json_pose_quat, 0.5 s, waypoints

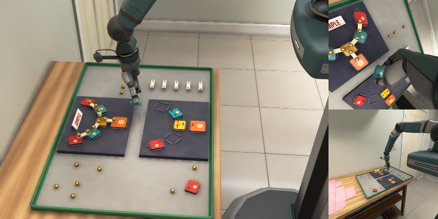R 584 30 89, -29 59 -75, 7 -77 -63, 21, tips 15 22 125, 15 72 125, 7 44 67. Base. Camera 392 1045 945, 8 -75 -66, -100 -10 -1
{"arm": {"position": [0.584, 0.030, 0.089], "rotation": [0.326, -0.933, -0.084, 0.128], "gripper": 0.021, "thumb": [0.015, 0.022, 0.125], "index": [0.015, 0.072, 0.125], "middle": [0.007, 0.044, 0.067]}, "base": [0.000, 0.000, 0.000]}

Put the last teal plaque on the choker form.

{"arm": {"position": [0.500, 0.090, 0.085], "rotation": [0.208, -0.924, 0.252, 0.200], "gripper": 0.006, "thumb": [0.015, 0.028, 0.124], "index": [0.016, 0.066, 0.124]}}
